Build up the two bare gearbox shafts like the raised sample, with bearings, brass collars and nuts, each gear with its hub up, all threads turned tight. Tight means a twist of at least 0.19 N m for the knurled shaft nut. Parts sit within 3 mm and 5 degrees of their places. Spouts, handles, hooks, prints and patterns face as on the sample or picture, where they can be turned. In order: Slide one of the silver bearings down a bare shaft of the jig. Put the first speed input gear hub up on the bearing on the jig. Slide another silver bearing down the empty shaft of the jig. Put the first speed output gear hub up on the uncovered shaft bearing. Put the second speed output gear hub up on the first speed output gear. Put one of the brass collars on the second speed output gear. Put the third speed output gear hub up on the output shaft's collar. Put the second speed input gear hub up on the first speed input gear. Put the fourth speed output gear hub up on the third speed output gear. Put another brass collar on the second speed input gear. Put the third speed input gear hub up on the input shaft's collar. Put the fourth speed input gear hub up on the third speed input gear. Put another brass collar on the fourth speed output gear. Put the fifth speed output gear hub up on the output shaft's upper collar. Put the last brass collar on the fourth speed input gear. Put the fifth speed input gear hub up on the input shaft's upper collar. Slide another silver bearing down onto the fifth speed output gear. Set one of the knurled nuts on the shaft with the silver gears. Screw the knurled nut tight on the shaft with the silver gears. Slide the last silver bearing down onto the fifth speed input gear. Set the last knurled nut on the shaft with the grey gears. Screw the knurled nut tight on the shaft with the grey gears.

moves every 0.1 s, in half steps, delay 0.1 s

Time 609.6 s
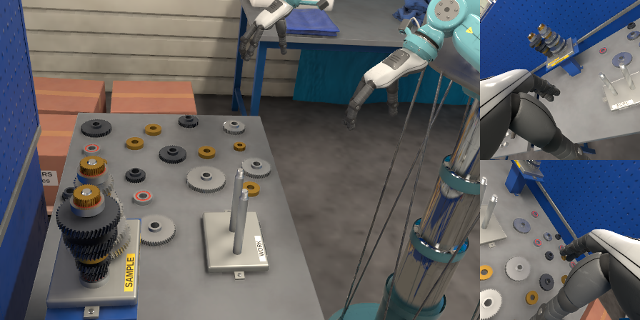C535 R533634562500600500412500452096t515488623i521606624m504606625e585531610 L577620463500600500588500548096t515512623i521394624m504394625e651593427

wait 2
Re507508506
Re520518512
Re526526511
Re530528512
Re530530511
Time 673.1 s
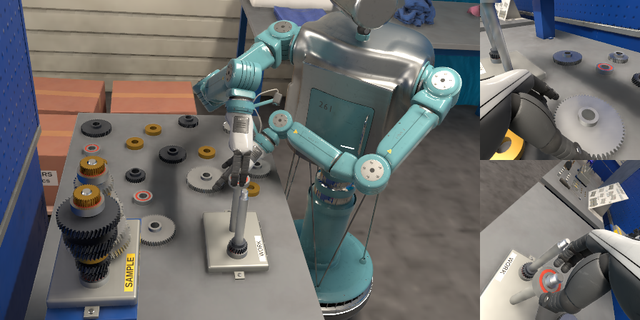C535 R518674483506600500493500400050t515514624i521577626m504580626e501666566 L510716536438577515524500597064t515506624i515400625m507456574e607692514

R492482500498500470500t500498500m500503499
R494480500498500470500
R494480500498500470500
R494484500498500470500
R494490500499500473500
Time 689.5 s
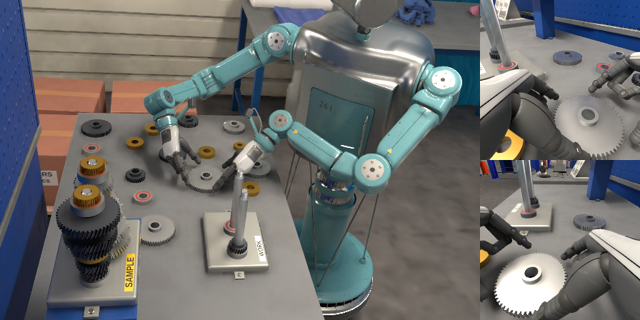C535 R489717541562577485476500403064t515493624i515600625m506543574e496694634 L510716536438577515524500597064t515506624i515400625m507456574e607692514

R502508499 L499514502e497494495
R504514499 L498518501e496488493
R504516499t500502500i500497500 L496516501t500497500i500501500e495490495
R502512499t500505500i500495500 L498512501t500495500i500503500e499496498
R501508498i500495500 L500508500i500503500
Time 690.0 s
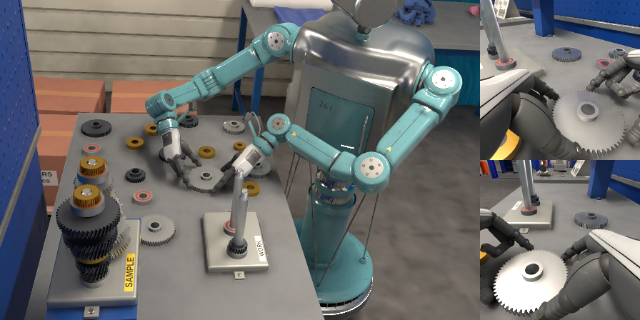C535 R490720540562577485476500403058t515497625i515596625m506543574e497695634 L509720536437577515524500597059t516503625i515402626m507456574e606690513

R502504499t500504500i500495500 L498504499t500496500i500504500
R504500499t500499500i500499500 L496502501t500495500i500504500
R508500500t500507501i500493501m500500499 L493498502t499500500i500502500
R511500499t501516502i501485502m500500497 L491498502t500493501i500506501m500500499
R513500497t502522501i502478501 L489498503t502484501i501514502m500500497
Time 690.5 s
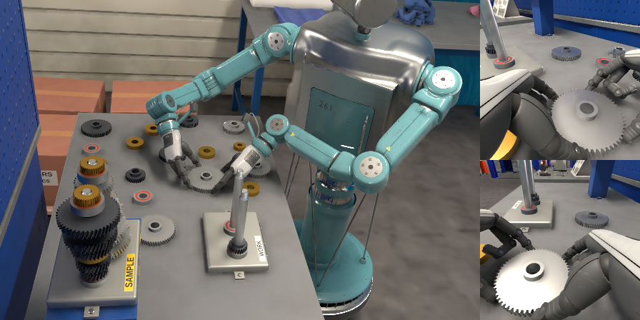C535 R491720540562577485476500403056t513498625i514595625m506544573e497695634 L508720536438577515524500597057t513502624i514404625m507456574e605690514

R516500496m500500497 L486498504t503477501i502520502
R518500497t505520501m500500497 L484498506t505477501m500500497
R518502497m500500497 L484498506i503521501m500500497
R518502497t505520501m500500497 Lt505478500m500500497
Lm500500497
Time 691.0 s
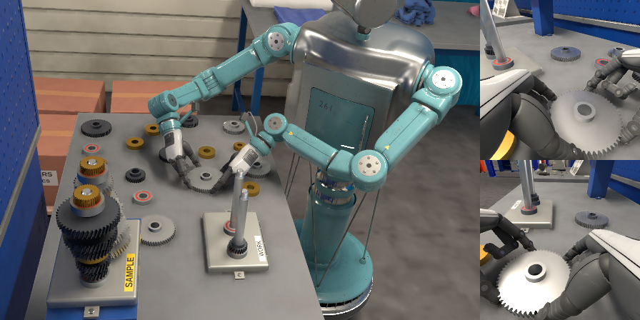C535 R491720540561578484475500403055t509500624i512595625m506544568e497695635 L507720536438577515523499597055t510501624i511405625m507456568e604689514

R518498497i504478501m500500497 L488496507
R518492497 L488490505t506478501m500500497
R516478494497494497500m500500497 L491474504499498502500
R518462488497490497500 L491456502499496504500m500500497e484480500
R520446481499488498500 L493440494499494504500e480460482
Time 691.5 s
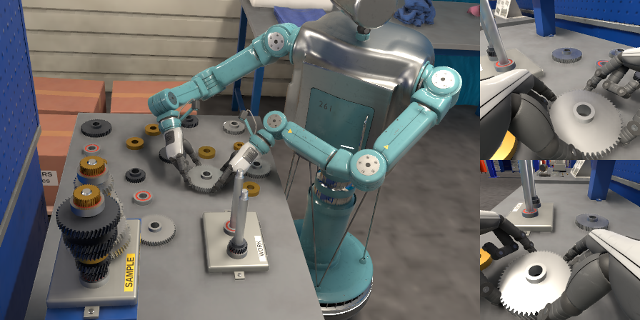C535 R492716539562577485477500403054t508500624i511595625m506544564e496694634 L508716535438578513520500598055t508500624i511405625m507456565e603688514

R523434469499488498500m500501498 L498430485501494504500e480440467
R528424458499486498500 L502420471501494504500m500499499e485430458
R530418450499486498500 L506412464499496502500e490418454
R534418447501488498500 L507410460499496502500e495408453
R532418445501488498500 L508412457499494502500e500406456
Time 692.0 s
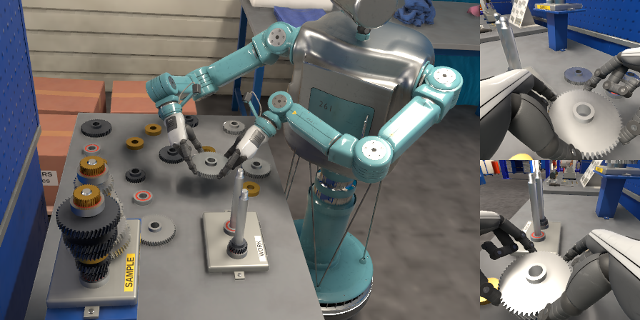C535 R495695527562578491485500401055t508500624i511595625m506545562e490688620 L511695525437577508512500599056t508500624i511405625m507455563e601669503

R535418443499486496500 L509414455501494504500e507402458
R535420441499486496500 L510416451501494504500e513406462
R536422439499488498500 L510416449499494502500e519418468
R537424436499488498500 L511420447499494502500e524430473
R537426434499486498500 L511420445499494502500e527440476
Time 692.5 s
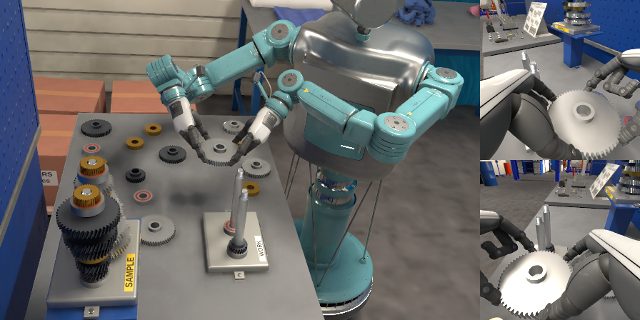C535 R499676513564577495492500400055t508500624i511595625m506545562e487679598 L516677512437577503504500600056t508500624i511405625m507455563e605648493

R538428432498486499500 L512424441499494504500e529454479
R539432428498488499500 L511428437499494504500e531464480
R541436426499488498500 L514434433499496502500e533468480
R543446421499486498500 L518444428499496502500e537476479
R544460417498486499500 L519458426499494504500e536484481
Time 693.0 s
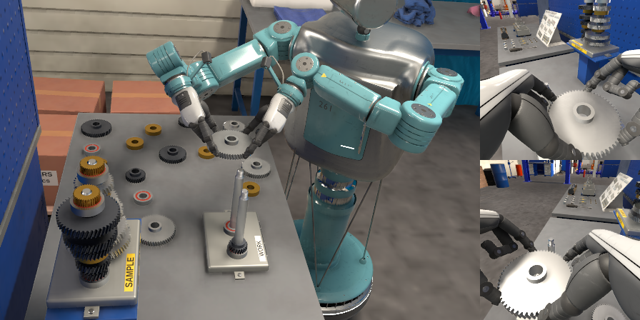C535 R505661495564577500500500400055t508500624i511595625m506545562e491664576 L522661495437578499497499600056t508500624i511405625m507455563e614638487

R541490428498488499500 L514488435499494504500
R536520446498488499500 L507518452499494504500
R526532468501488498500 L499530475499494502500
R521524485499488498500 L494524492499494504500
R519510497498490499500 L491510502
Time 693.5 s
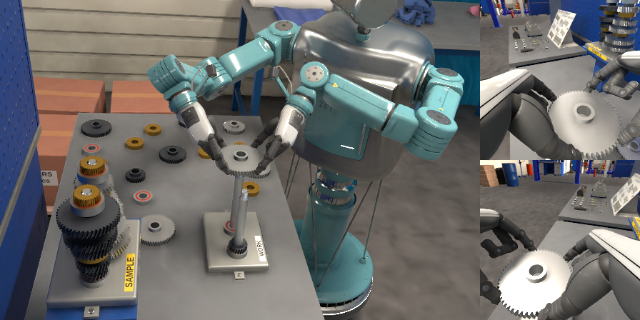C535 R510664482564577505507500400055t508500624i511595625m506545562e498657565 L526664483437577494489499599056t508500624i511405625m507455563e619641484

L491500504
hold
R516496500
hold
R516498502
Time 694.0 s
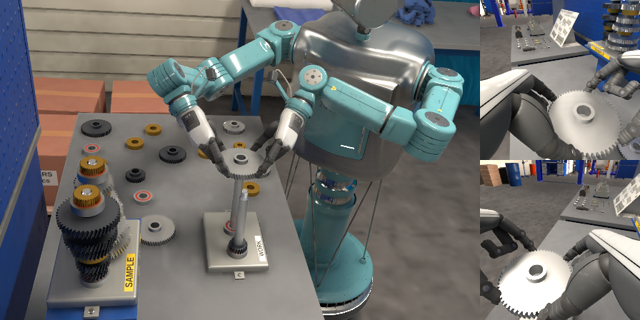C535 R510665482563577505508500400055t508500624i511595625m506545562e499657565 L526665484437577493488499599056t508500624i511405625m507455563e619642484

R516506502 L491506504
R518516503 L491516504
R516520500 L491520502
R516520500 L491518502498502501500
R516520500 L491520502
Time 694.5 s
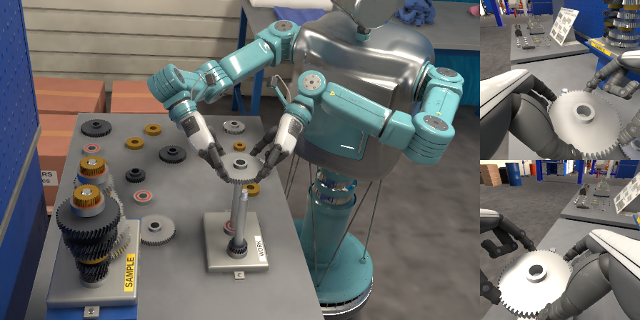C535 R510670482563577505508500400055t508500624i511595625m506545562e499660566 L526671484437577493488500599056t508500624i511405625m507455563e619644484

R516522502 L489522503e498508501
R516524502 L489522501
R516526500 L489522501
R515534500 L487534501
R515540500 L489536501
